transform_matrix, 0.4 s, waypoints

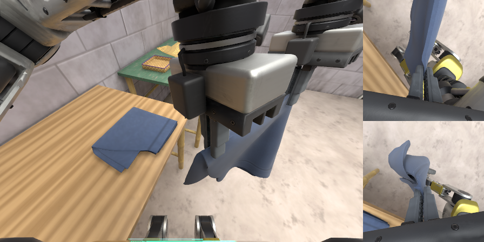R 333 -235 1115, -21 -15 -97, -83 -50 26, 4. L 213 -49 1117, -21 -15 -97, -83 -49 26, 4. Base. Head 0 48. Camera 119 0 1278, 67 0 -74, 0 -100 0
right matrix: 0.518 -0.829 -0.210 0.333 -0.855 -0.497 -0.146 -0.235 0.016 0.255 -0.967 1.115; gripper: 0.004
left matrix: 0.517 -0.830 -0.209 0.213 -0.856 -0.494 -0.154 -0.049 0.025 0.258 -0.966 1.117; gripper: 0.004
base: 0.000 0.000 0.000
head: 0.001 0.839

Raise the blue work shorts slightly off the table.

right matrix: 0.517 -0.830 -0.209 0.333 -0.856 -0.496 -0.147 -0.235 0.018 0.255 -0.967 1.115; gripper: 0.000
left matrix: 0.516 -0.831 -0.209 0.213 -0.856 -0.493 -0.154 -0.049 0.025 0.258 -0.966 1.117; gripper: 0.005
